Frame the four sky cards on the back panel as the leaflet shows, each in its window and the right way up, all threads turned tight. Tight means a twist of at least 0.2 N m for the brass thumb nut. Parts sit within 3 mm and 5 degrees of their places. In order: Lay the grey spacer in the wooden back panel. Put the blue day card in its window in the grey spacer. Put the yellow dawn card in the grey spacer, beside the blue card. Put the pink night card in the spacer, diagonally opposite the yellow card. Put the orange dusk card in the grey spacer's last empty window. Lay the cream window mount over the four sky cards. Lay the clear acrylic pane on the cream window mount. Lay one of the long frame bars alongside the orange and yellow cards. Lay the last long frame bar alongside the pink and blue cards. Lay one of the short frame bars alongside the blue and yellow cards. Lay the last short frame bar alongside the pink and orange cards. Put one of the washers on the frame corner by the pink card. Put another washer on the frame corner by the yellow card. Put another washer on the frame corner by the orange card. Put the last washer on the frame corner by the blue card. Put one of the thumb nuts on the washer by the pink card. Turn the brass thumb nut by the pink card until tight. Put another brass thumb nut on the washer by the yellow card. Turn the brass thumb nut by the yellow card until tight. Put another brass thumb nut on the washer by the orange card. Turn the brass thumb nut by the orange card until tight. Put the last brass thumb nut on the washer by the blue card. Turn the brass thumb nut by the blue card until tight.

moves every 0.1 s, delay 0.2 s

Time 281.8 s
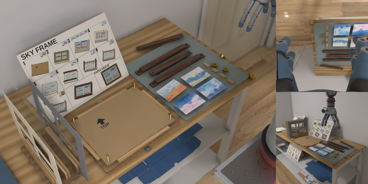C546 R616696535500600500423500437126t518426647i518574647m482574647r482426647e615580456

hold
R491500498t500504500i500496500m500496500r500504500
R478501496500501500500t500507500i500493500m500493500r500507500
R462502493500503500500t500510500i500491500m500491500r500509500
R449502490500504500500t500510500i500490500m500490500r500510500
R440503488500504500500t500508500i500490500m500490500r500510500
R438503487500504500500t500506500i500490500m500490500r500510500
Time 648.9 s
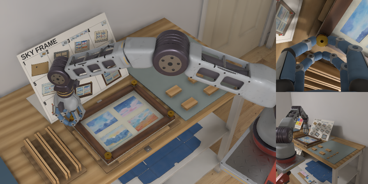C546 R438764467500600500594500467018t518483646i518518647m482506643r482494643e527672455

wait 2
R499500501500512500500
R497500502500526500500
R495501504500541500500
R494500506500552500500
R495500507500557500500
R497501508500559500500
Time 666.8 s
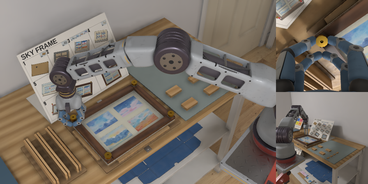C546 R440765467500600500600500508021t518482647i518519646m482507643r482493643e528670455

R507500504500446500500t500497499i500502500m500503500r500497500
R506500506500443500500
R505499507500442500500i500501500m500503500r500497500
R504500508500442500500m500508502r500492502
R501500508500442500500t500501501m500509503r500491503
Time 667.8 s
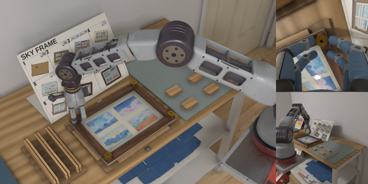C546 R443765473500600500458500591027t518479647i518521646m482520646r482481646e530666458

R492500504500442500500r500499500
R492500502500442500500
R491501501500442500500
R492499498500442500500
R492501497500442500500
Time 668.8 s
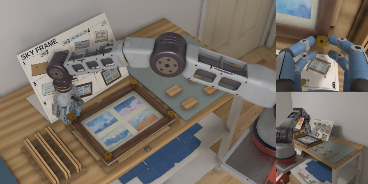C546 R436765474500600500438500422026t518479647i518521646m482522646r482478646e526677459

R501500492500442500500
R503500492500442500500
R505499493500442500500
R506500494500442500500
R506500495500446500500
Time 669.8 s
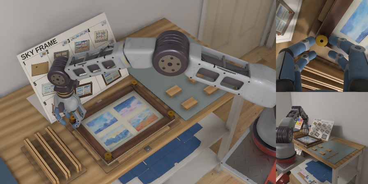C546 R438765467500600500595500468026t518479647i518521646m482522646r482478646e527672455

R499501501500504500500t500505500i500496501m500495500r500505500
R498500501500509500500t500505500
R498500501500518500500t500500499i500496500m500495500r500505500
R496500503500535500500t500503498m500498499r500502499
R494500505500551500500t500508497i500491496m500494497r500507497
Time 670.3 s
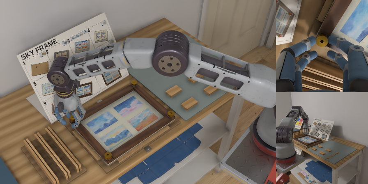C546 R438765467500600500593500463023t518481647i518520647m482518646r482482647e527673455

R494500506500558500500t500511497i500487495m500489496r500511496
R496500507500559500500t500511497i500485494m500489496r500511496
R498500508500560500500
R499500509500560500500
R501500508500560500500t500510496
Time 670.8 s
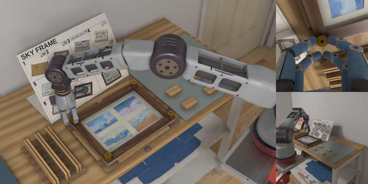C546 R436765470500600500530500405019t518483646i518518646m482508643r482493643e526677457

R503500508500560500500
R505500507500560500500
R506500506500560500500
R507500504500560500500
R508500503500560500500
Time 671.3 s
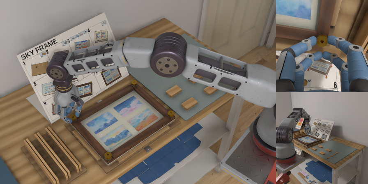C546 R436765474500600500436500423019t518483646i518518646m482507643r482493643e526677459

R509500501501560500500
R509500499501560500500
R508500497500560501500
R507500495500560501500
R506500494500560500500
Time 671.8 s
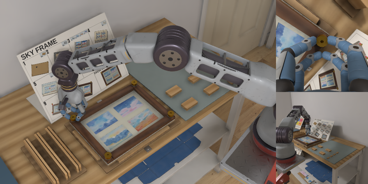C546 R441765475500600500403500523019t518483646i518518646m482507643r482493643e528670459

R504500493500560500500
R503500492500560500500
R501500492500560500500
R499500492500560500500t500509497i500487496m500499500r500501500
R497500492500560500500t500510496i500486495m500497499r500502499
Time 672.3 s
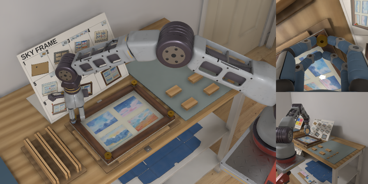C546 R444765472500600500477500597019t518483646i518518646m482507643r482493643e530666458

R496500493500560500500
R494500494500560500500t500509497i500488496m500499500r500501500
R493500495500560500500t500510496i500487495m500498499r500502499
R493500497500556500500t500511496r500503499
R495500499500535500500r500503498
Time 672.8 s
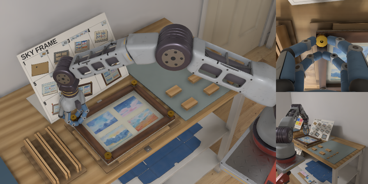C546 R442765468500600500583500555019t518482646i518517646m482507643r482493643e529668456

R498500499500513500500
hold
Rt501508498i499491497m500502501r500498501
Rt500506498i499493497m500501500r500499500
Rt500502499i500497499
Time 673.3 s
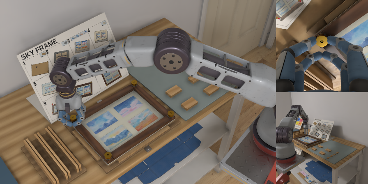C546 R440765467500600500600500505019t518483646i518518646m482507643r482493642e528670455

R501500500500496500500t499500500i500499500m500499500r500501500
R503500501500481500500t500499500i500501500m500500499r500500499
R505500501500465500500m500501500r500499500
R507500503500453500500t500499500
R507500505500446500500t500497500i500502500m500503501r500497501
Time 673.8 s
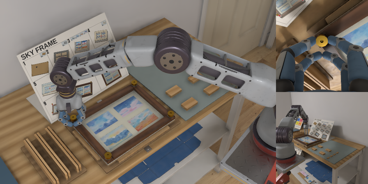C546 R440765467500600500599500517022t518481647i518519647m482508643r482493643e528669455

R506500506500443500500t500497499i500502499r500497500
R505500507500442500500i500501500
R504500508500442500500m500507502r500493502
R502500508500442500500t500501500m500509502r500492503
R499500508500442500500m500509502r500492503
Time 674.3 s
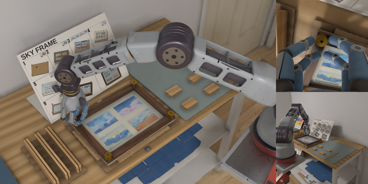C546 R443765469500600500541500591028t518478646i518522646m482510643r482490643e530666457

R497500509500442500500r500494502
R496500508500442500500m500503501
R495500506501442500500m500502501
R493500505501442500500
R492500504500442500500
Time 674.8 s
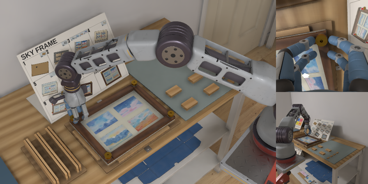C546 R443765474500600499440500580027t518479646i518521647m482520646r482480646e530667459

R492501502500442500500
R491500500500442500500
R492500498500442499500
R492501496500442500500
R493500494500442500500
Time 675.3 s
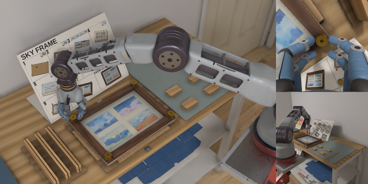C546 R439765475500600500401500485027t518479646i518521647m482521646r482479646e528673460

R494500494500442500500r500499500
R496500493500442500500
R498500492500442500500
R499500492500442500500
R501500492500442500500
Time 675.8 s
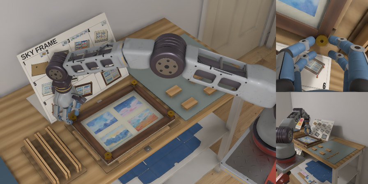C546 R436765473500600500466500406027t518479646i518521647m482521646r482478646e526678458

R503500492500442500500
R505500492500442500500
R506500494500442500500
R506500495500446500500
R504500498500466500500
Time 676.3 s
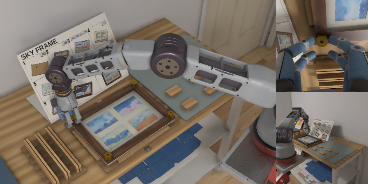C546 R437765468500600500567500425027t518479646i518521647m482521646r482478646e526675456

R502499499500487500500
hold
hold
R500500500500502500500i500498500m500499500r500501500
R500500500500503500500t500504500i500495500m500495500r500505500
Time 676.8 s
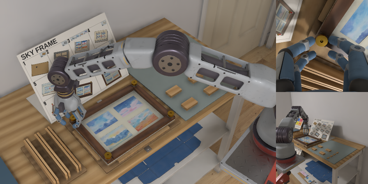C546 R438765467500600500595500469027t518479646i518521647m482521646r482478646e527672455

R499500501500506500500t500508500i500492500m500492500r500508500
R498501501500512500500t500504501i500495500m500495500r500510500
R497501502500524500500t500498500i500500499m500495500r500505500
R495501503500537500500t500500499i500497499m500498500
R495500505500549500500t500515494i500480492m500483493r500515493
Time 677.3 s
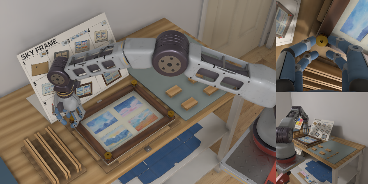C546 R438765467500600500593500462022t518481647i518519648m482516647r482484646e527673455

R495500506500556500500t500527487i500463480m500468481r500531481
R496500508500559500500t500534481i500454469m500462472r500538472
R498500509500560500500i500455470m500467476r500533476
R500499509500560500500r500532477
R502499508501560500500t501532482
